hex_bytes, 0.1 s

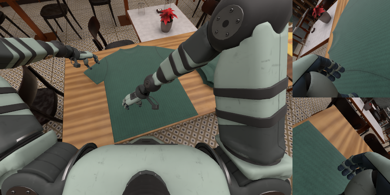R -66 522 210, 1 100 0, -99 1 -17, 53, tips 13 7 105, 18 72 105, 4 72 105, -10 73 102. L -330 497 476, 1 100 0, -56 0 -83, 45, tips 13 -16 104, 17 -76 107, 4 -72 105, -10 -75 102. Base. Head 0 63. Camera 1398, 0 89 45, 100 0 0

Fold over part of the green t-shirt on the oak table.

8868968357F67FF77D6588008008008007F38008007F18008007EF8007B781D8527F57FA8284B7800800800800800800800800800800800800800800800800800
